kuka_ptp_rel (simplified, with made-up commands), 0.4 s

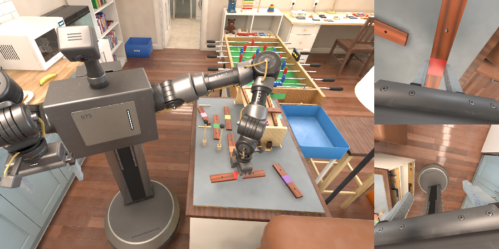R joints 139 25 -94 126 -75 46 -165, 359 -146 381, 0 0 -100, 0 -100 0, 110. L joints -36 116 9 128 -55 0 37, 343 477 92, 0 0 -100, 98 -19 0, 33. Torso joints 747. Base. Camera 764 92 866, -70 24 -67, 33 95 0

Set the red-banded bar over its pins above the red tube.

R: PTP_REL {A1 0.05, A2 -0.14, A3 0.07, A4 -0.03, A5 0.02, A6 0.06, A7 0.14}
L: PTP_REL {A1 24.77, A2 -0.04, A3 -7.17, A4 2.73, A5 -11.15, A6 13.34, A7 -2.66}
L: GRIP(25.0)
